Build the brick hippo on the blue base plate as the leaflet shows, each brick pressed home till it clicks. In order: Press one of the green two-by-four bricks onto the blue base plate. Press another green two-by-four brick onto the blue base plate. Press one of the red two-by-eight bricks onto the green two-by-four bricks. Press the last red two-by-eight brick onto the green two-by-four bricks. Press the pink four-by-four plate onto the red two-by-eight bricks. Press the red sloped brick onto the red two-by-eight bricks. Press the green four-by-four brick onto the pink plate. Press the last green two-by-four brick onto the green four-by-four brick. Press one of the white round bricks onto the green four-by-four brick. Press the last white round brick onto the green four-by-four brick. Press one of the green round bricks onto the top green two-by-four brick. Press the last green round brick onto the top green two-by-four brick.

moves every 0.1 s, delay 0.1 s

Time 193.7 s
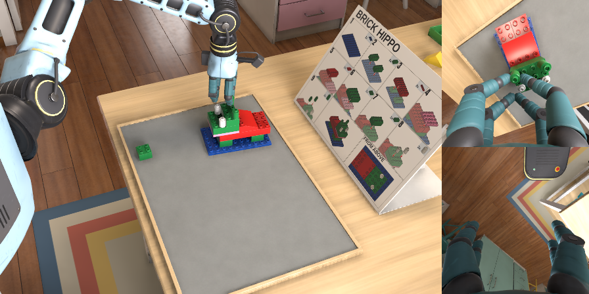C545 R456644259500600500533500594112t519434631i519566631m481566631r481434631e384598257 L501700495499600500483500401012t519514630i519485631m481493631r481506631e434617482

Lt500507501i500494500m500490500r500512500
hold
Lt500501501i500499500m500493500r500509500
hold
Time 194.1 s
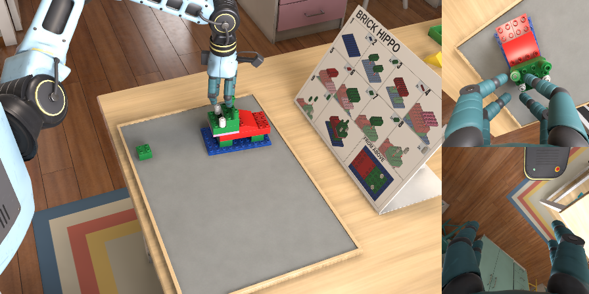C545 R456644259500600500533500594112t519434631i519566631m481566631r481434631e384598257 L501700495499600500483500401024t519520630i519480631m481484631r481516631e434617481

L502501499500500501500m500498500
L503500499501500505500
L504499499501500509500
L505499499502500513500
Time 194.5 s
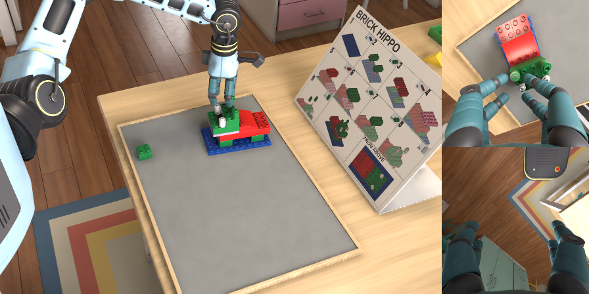C545 R456644259500600500533500594112t519434631i519566631m481566631r481434631e384598257 L501700495496600501484500401021t519519631i519481630m481482631r481519631e435617482

L507499499502500514500
L507499498503500514500
L507499499503500513500
L505500499502500509500
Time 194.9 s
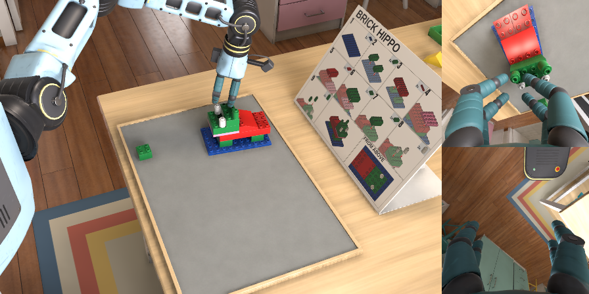C545 R456644259500600500533500594112t519434631i519566631m481566631r481434631e384598257 L502699495480598503484500401021t519519631i519481630m481481631r481519631e442622482

L504501499501500505500
hold
hold
hold
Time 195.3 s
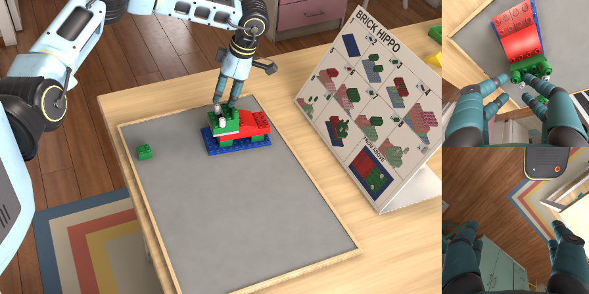C545 R456644259500600500533500594112t519434631i519566631m481566631r481434631e384598257 L502699495474597504484500401021t519519631i519481630m481481631r481519631e446627482

Lt500496500i500503501m500504500r500495500
hold
Lt500496500i500504500m500504500r500495500
Lt500496500i500505500m500504500r500495500
Lt500496500i500505500m500504500r500495500
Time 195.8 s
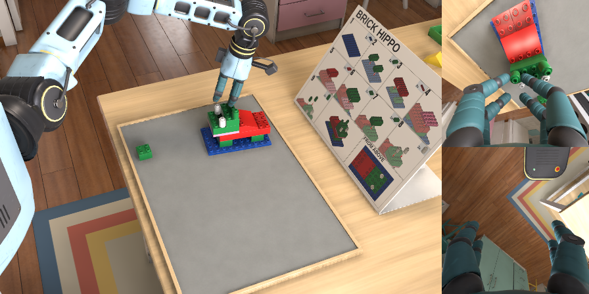C545 R456644259500600500533500594112t519434631i519566631m481566631r481434631e384598257 L502699495474597504484500401013t519514631i519485631m481486631r481514631e446627482

Lt500501500i500501500m500504500r500495500
Lm500504501r500495500
Li500500499m500504500r500495500
Lm500505500r500495500
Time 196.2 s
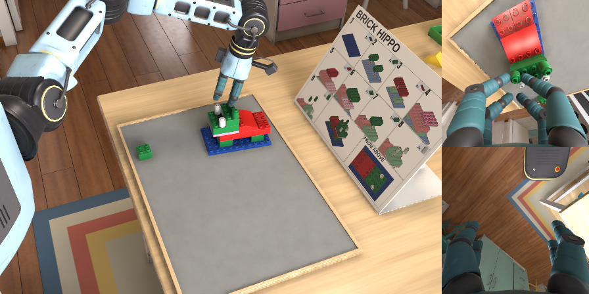C545 R456644259500600500533500594112t519434631i519566631m481566631r481434631e384598257 L502699495474597504484500401014t519515631i519485632m481490631r481509631e446627482

Lm500505500
Lt500498500i500504499m500503499r500497499
Lt500492498i500512496m500510495r500490495
Lt500488495i500519492m500517491r500483490
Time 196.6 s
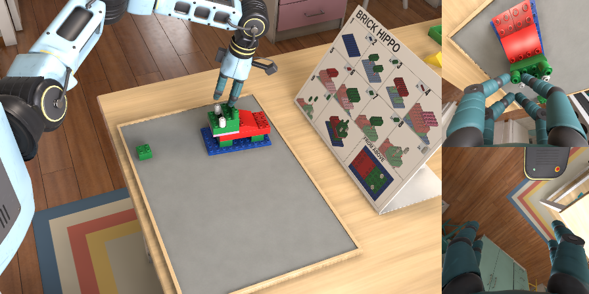C545 R456644259500600500533500594112t519434631i519566631m481566631r481434631e384598257 L502699495474597504484500401013t519515631i519485631m481493631r481506631e446627482

Lt500487494i500520491m500518490r500481489
Lm500518490
hold
Li500520491
